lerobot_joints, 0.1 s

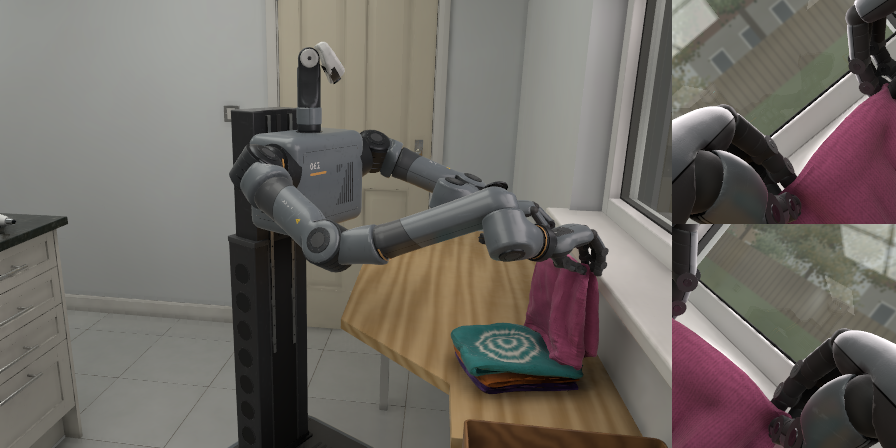R joints 59 20 -12 61 85 -59 -50, 764 -16 257, 27 55 -79, 34 71 61, 0, tips 17 45 120, 25 60 125, 6 59 125, -13 51 121. L joints 59 39 -66 108 -5 -100 90, 646 82 255, 55 25 -80, -74 -30 -60, 1, tips 18 -43 121, 25 -61 125, 6 -60 126, -13 -51 121. Torso joints 639. Base. Camera 1065 -1096 614, -62 74 -26, 76 64 0
{"right_j1.pos": 58.8, "right_j2.pos": 20.2, "right_j3.pos": -12.4, "right_j4.pos": 61.1, "right_j5.pos": 85.5, "right_j6.pos": -59.0, "right_j7.pos": -49.6, "right_grip.pos": 0, "right_thumb_x.pos": 17.4, "right_thumb_y.pos": 44.6, "right_thumb_z.pos": 120.3, "right_index_x.pos": 24.6, "right_index_y.pos": 59.8, "right_index_z.pos": 125.3, "right_middle_x.pos": 5.6, "right_middle_y.pos": 59.2, "right_middle_z.pos": 125.4, "right_ring_x.pos": -13.0, "right_ring_y.pos": 51.4, "right_ring_z.pos": 120.8, "left_j1.pos": 59.0, "left_j2.pos": 38.8, "left_j3.pos": -65.8, "left_j4.pos": 107.6, "left_j5.pos": -5.0, "left_j6.pos": -99.9, "left_j7.pos": 90.1, "left_grip.pos": 1, "left_thumb_x.pos": 17.9, "left_thumb_y.pos": -42.9, "left_thumb_z.pos": 121.1, "left_index_x.pos": 24.7, "left_index_y.pos": -60.6, "left_index_z.pos": 125.4, "left_middle_x.pos": 5.6, "left_middle_y.pos": -60.1, "left_middle_z.pos": 125.7, "left_ring_x.pos": -12.9, "left_ring_y.pos": -51.3, "left_ring_z.pos": 121.2, "t1.pos": 639.5, "forward.pos": 0.0, "left.pos": 0.0, "turn_left.pos": 0.0}

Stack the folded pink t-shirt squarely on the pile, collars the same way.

{"right_j1.pos": 56.0, "right_j2.pos": 21.4, "right_j3.pos": -11.8, "right_j4.pos": 64.7, "right_j5.pos": 85.8, "right_j6.pos": -59.9, "right_j7.pos": -49.0, "right_grip.pos": 0, "right_thumb_x.pos": 21.7, "right_thumb_y.pos": 72.7, "right_thumb_z.pos": 104.2, "right_index_x.pos": 22.6, "right_index_y.pos": 34.3, "right_index_z.pos": 113.5, "right_middle_x.pos": 5.6, "right_middle_y.pos": 45.4, "right_middle_z.pos": 118.8, "right_ring_x.pos": -13.1, "right_ring_y.pos": 51.8, "right_ring_z.pos": 120.8, "left_j1.pos": 59.1, "left_j2.pos": 37.4, "left_j3.pos": -66.9, "left_j4.pos": 108.1, "left_j5.pos": -5.7, "left_j6.pos": -101.8, "left_j7.pos": 90.9, "left_grip.pos": 0, "left_thumb_x.pos": 22.5, "left_thumb_y.pos": -73.7, "left_thumb_z.pos": 103.5, "left_index_x.pos": 22.7, "left_index_y.pos": -34.9, "left_index_z.pos": 113.7, "left_middle_x.pos": 5.6, "left_middle_y.pos": -45.1, "left_middle_z.pos": 118.4, "left_ring_x.pos": -13.0, "left_ring_y.pos": -51.2, "left_ring_z.pos": 121.2, "t1.pos": 638.9, "forward.pos": 0.0, "left.pos": 0.0, "turn_left.pos": 0.0}
